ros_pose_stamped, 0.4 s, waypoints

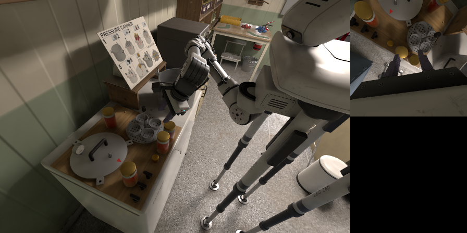R 545 194 1105, 40 0 -92, 68 -67 30, 46. Base. Camera 380 608 1528, 20 -69 -69, -93 -36 9
pose: {position: {x: 0.5453, y: 0.1936, z: 1.1052}, orientation: {x: 0.894, y: 0.400, z: 0.184, w: 0.083}}
gripper: {position: 0.0462}
base: {forward: 0.0000, left: 0.0000, turn_left: 0.000}

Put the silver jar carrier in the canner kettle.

pose: {position: {x: 0.6104, y: 0.1511, z: 1.0786}, orientation: {x: 0.943, y: 0.195, z: 0.258, w: 0.072}}
